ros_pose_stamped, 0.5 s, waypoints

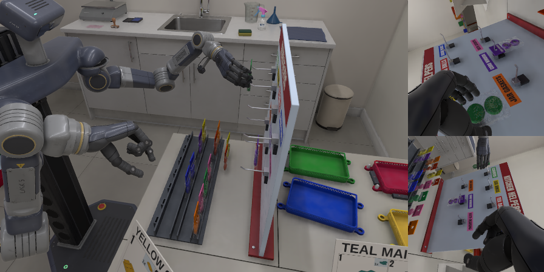R 497 -319 383, 60 0 -80, 30 93 23, 16, tips 15 25 125, 15 68 126, 7 44 74, -10 41 66, -21 39 60. L 689 211 349, 93 1 -38, 0 100 2, 53, tips 15 -11 125, 21 -80 126, 4 -79 125, -12 -79 121, -27 -78 109. Base. Camera 705 -726 788, -15 78 -60, 98 18 0
right_pose: {position: {x: 0.4966, y: -0.3185, z: 0.3831}, orientation: {x: 0.182, y: 0.930, z: 0.060, w: 0.313}}
right_gripper: {position: 0.0161}
right_thumb: {thumb_x: 0.0150, thumb_y: 0.0247, thumb_z: 0.1249}
right_index: {index_x: 0.0155, index_y: 0.0680, index_z: 0.1257}
right_middle: {middle_x: 0.0067, middle_y: 0.0436, middle_z: 0.0742}
right_ring: {ring_x: -0.0099, ring_y: 0.0405, ring_z: 0.0661}
right_little: {little_x: -0.0213, little_y: 0.0390, little_z: 0.0598}
left_pose: {position: {x: 0.6887, y: 0.2111, z: 0.3492}, orientation: {x: 0.007, y: 0.830, z: 0.008, w: 0.558}}
left_gripper: {position: 0.0535}
left_thumb: {thumb_x: 0.0152, thumb_y: -0.0113, thumb_z: 0.1248}
left_index: {index_x: 0.0209, index_y: -0.0801, index_z: 0.1256}
left_middle: {middle_x: 0.0037, middle_y: -0.0795, middle_z: 0.1254}
left_ring: {ring_x: -0.0124, ring_y: -0.0791, ring_z: 0.1212}
left_little: {little_x: -0.0274, little_y: -0.0777, little_z: 0.1087}
base: {forward: 0.0000, left: 0.0000, turn_left: 0.000}

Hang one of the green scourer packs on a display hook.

right_pose: {position: {x: 0.4969, y: -0.3188, z: 0.3828}, orientation: {x: 0.182, y: 0.930, z: 0.060, w: 0.313}}
right_gripper: {position: 0.0159}
right_thumb: {thumb_x: 0.0150, thumb_y: 0.0243, thumb_z: 0.1249}
right_index: {index_x: 0.0153, index_y: 0.0681, index_z: 0.1258}
right_middle: {middle_x: 0.0066, middle_y: 0.0436, middle_z: 0.0743}
right_little: {little_x: -0.0209, little_y: 0.0391, little_z: 0.0595}
left_pose: {position: {x: 0.7208, y: 0.2108, z: 0.3421}, orientation: {x: 0.006, y: 0.830, z: 0.009, w: 0.558}}
left_gripper: {position: 0.0381}
left_thumb: {thumb_x: 0.0143, thumb_y: -0.0147, thumb_z: 0.1247}
left_index: {index_x: 0.0206, index_y: -0.0802, index_z: 0.1256}
left_middle: {middle_x: 0.0038, middle_y: -0.0784, middle_z: 0.1252}
left_ring: {ring_x: -0.0123, ring_y: -0.0786, ring_z: 0.1211}
left_little: {little_x: -0.0272, little_y: -0.0768, little_z: 0.1088}
